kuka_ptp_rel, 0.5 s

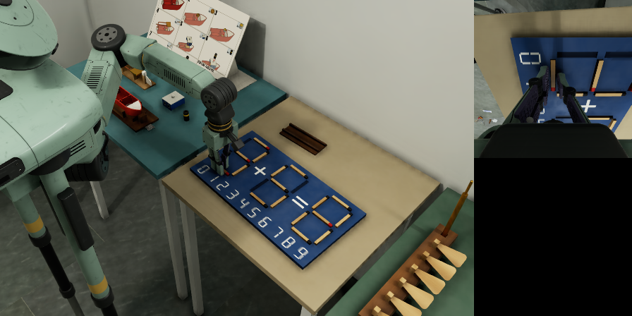R joints -42 103 83 131 76 87 9, 548 -150 32, 0 0 -100, 99 -14 0, 15. Torso joints 584. Base. Camera -138 -793 991, 54 46 -71, 65 -76 0

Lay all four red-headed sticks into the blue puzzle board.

PTP_REL {A1 -2.26, A2 5.73, A3 -13.67, A4 -1.92, A5 -13.28, A6 6.77, A7 0.22}
GRIP(60.6)
